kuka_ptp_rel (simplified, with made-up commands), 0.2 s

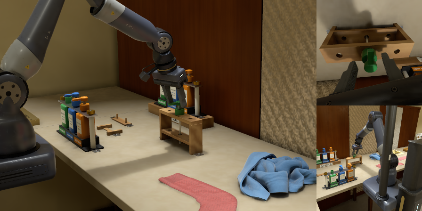R joints 3 40 82 9 41 -25, 611 -8 156, 32 9 -94, -27 96 0, 48. Torso joints 494. Base. Camera -243 -1394 549, 48 85 -24, 87 -50 -3

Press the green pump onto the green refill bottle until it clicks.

PTP_REL {A1 -0.25, A2 2.68, A3 -0.92, A4 0.24, A5 -1.77, A6 -0.13}
